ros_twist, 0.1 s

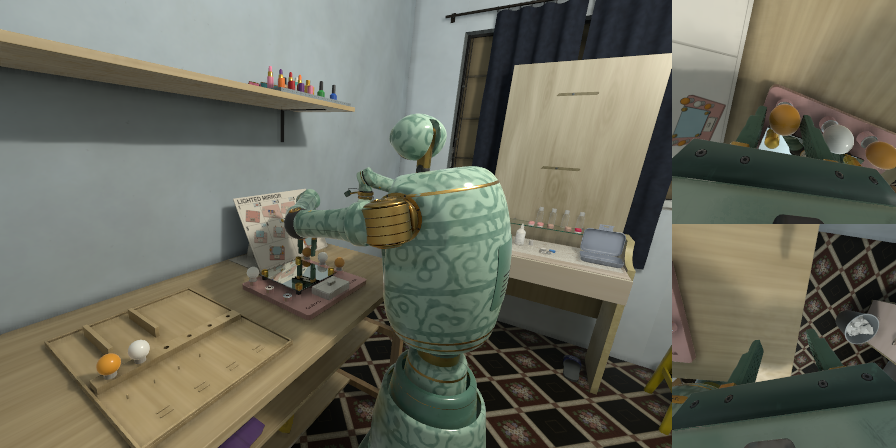R 457 -305 144, 0 -1 -100, 34 -94 1, 62. L 565 -50 63, 0 0 -100, -99 -14 0, 48. Base. Camera -184 871 500, 54 -80 -26, -82 -57 5

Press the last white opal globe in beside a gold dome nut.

right_twist: {linear: {x: 0.000, y: 0.000, z: 0.000}, angular: {x: 0.00, y: 0.00, z: 0.00}}
right_gripper: {position: 0.062}
left_twist: {linear: {x: 0.002, y: 0.003, z: 0.072}, angular: {x: 0.00, y: 0.00, z: 0.00}}
left_gripper: {position: 0.048}
cmd_vel: {linear: {x: 0.000, y: 0.000}, angular: {z: 0.00}}
